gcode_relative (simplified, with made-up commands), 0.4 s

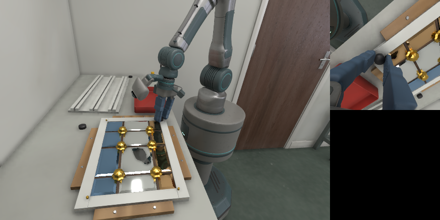R 347 200 30, 14 11 -98, 77 61 18, 25. Base. Camera 440 808 405, -17 -86 -48, -99 15 8

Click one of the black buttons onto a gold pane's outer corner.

G91 G1 X-0.2 Y0.0 Z-0.9 A-0.2 B0.1 C0.1 S40.3
